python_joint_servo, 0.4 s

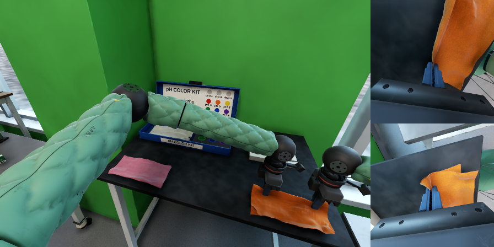R joints 68 78 -80 126 -101 83 -29, 578 -430 824, 0 0 -100, -97 24 0, 3. L joints 95 0 -107 96 93 -73 -10, 623 -273 824, 0 0 -100, -97 24 0, 2. Torso joints 601. Base. Camera 153 0 1385, 86 7 -50, 8 -100 -1
right.servo_j([1.194, 1.370, -1.398, 2.194, -1.757, 1.447, -0.499])
right.gripper.move(0.003)
left.servo_j([1.653, 0.007, -1.864, 1.667, 1.621, -1.271, -0.174])
left.gripper.move(0.002)
torso.move(0.601)
base.move(0.000, 0.000, 0.000)

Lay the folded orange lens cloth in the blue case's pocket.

right.servo_j([1.277, 1.377, -1.334, 2.231, -1.659, 1.561, -0.479])
left.servo_j([1.728, 0.037, -1.801, 1.713, 1.693, -1.330, -0.173])
left.gripper.move(0.003)
torso.move(0.603)
